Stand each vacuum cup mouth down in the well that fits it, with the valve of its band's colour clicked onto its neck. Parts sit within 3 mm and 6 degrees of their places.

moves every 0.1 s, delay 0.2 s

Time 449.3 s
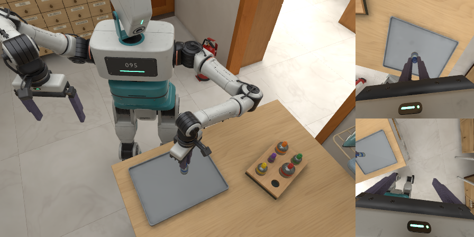C553 R406662373500600500400500503128e360614429 L510722365500600500440500420018e566673411

L552490495
L552489496
L551489496
L551490496
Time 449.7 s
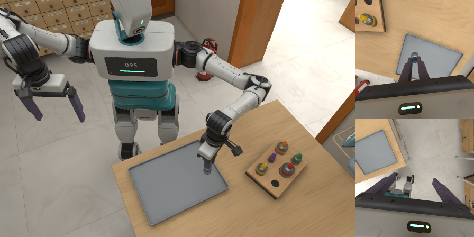C553 R406662373500600500400500503128e360614429 L533717363500600500440500420018e576671421

L551490496e508492513
L551489495
L552489496
L552491496
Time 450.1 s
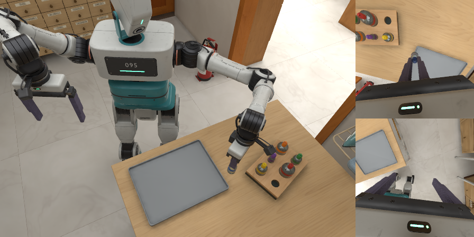C553 R406662373500600500400500503128e360614429 L556712361499600500440500420018e580669428

L552497495
L551505495
L549515495
L545523496
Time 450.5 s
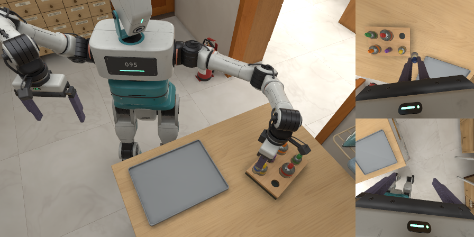C553 R406662373500600500400500503128e359613429 L579709360499600501440500420018e581667430

L537530496
L527532497
L514527498
L505519498
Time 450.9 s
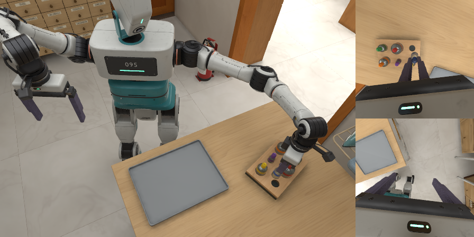C553 R406662373500600500400500503128e359613429 L599718359499600501440500420018e581668429

L501510499
hold
hold
hold
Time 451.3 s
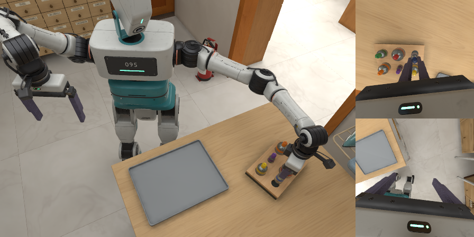C553 R406662373500600500400500503128e359613429 L603727358500600500440500420018e581671429

L499507500
L499513500
L500514500
L500512500
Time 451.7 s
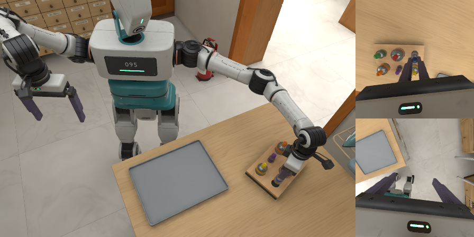C553 R406662373500600500400500503128e359613429 L603729358500600500440500420018e581671429

L500511501
L500511501
L500509500
L500508500
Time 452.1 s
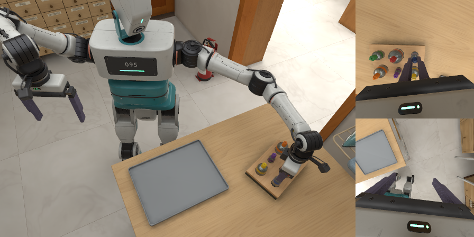C553 R406662373500600500400500503128e359613429 L603734358500600500440500420018e581673430

hold
hold
hold
L500501500500500500532
hold
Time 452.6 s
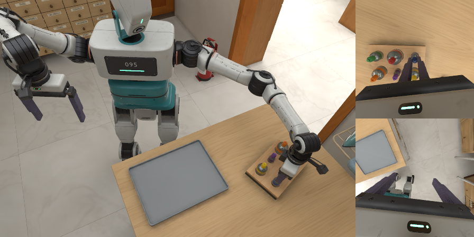C553 R406662373500600500400500503128e359613429 L603737358500600500440500420018e581674430

hold
hold
hold
hold
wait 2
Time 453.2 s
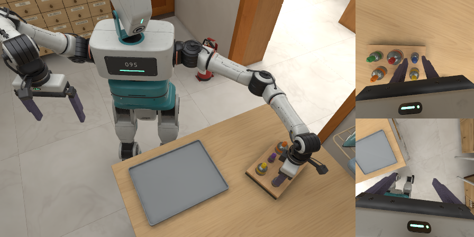C553 R406662373500600500400500503128e359613429 L603737358500600500440500420050e581674430

L500495499
L500486499
L500472500
L500459501
L500453500
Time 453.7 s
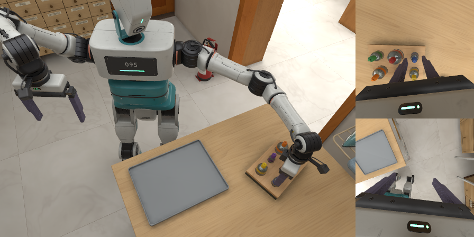C553 R406662373500600500400500503128e359613429 L603734358500600500440500420050e581673430

L499454500
L499462500
L500474500
L500486500
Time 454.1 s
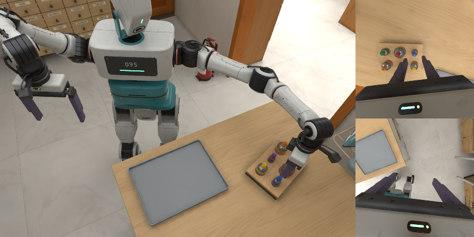C553 R406662373500600500400500503128e359613429 L603715358500600500440500420050e580667427

L501495500
hold
hold
hold
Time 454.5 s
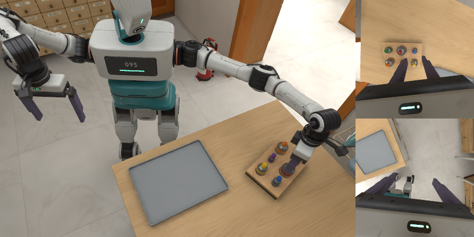C553 R406662373500600500400500503128e359613429 L603707358500600500440500420050e578663425

hold
hold
hold
hold
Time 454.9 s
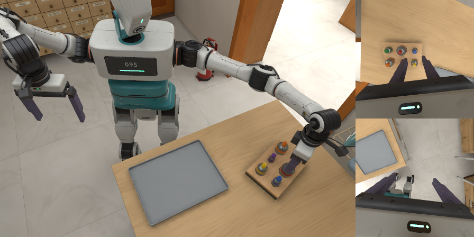C553 R406662373500600500400500503128e359613429 L603707358500600500440500420050e578663425

hold
hold
hold
hold
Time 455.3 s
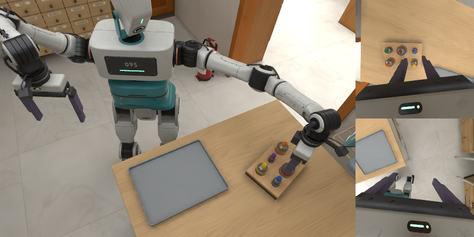C553 R406662373500600500400500503128e359613429 L603707358500600500440500420050e578663425

done
